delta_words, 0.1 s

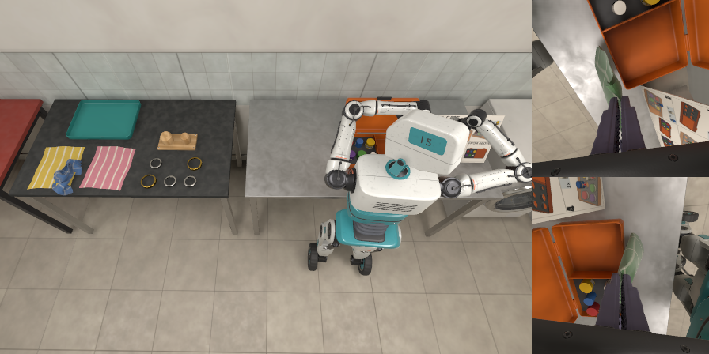R 839 1224 867, -24 96 15, -23 9 -97, 4. L 748 1224 887, 26 96 3, 24 -10 97, 4. Base. Camera 1530, -1 87 48, 100 1 0

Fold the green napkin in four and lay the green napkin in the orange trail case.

R left 4 down 16 away 55 tipaway 5 ccw 4 tipright 2 open 2 L left 5 down 18 away 51 tipaway 5 ccw 4 tipright 2 open 1 B500500500
